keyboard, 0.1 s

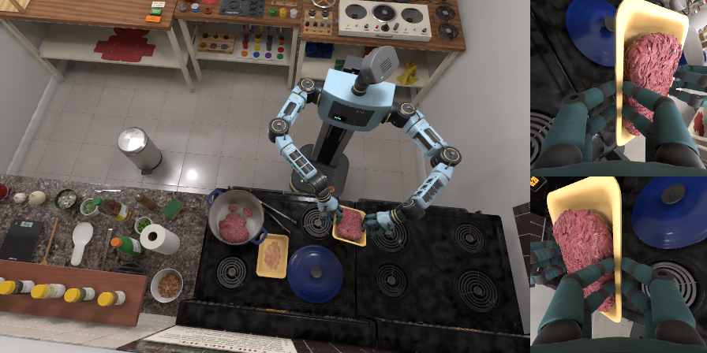R 308 1276 289, 43 72 -54, -86 51 -2, 2, tips 19 -10 129, 19 8 130, -19 8 130, -19 -10 130. L 438 1275 249, -66 72 -20, -70 -51 50, 2, tips 19 10 130, 19 -8 130, -19 -8 130, -19 10 130. Base. Camera 1490, -1 93 37, 100 1 0

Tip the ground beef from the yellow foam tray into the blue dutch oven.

R> x2 L> x2 B -1 -4 -0.3
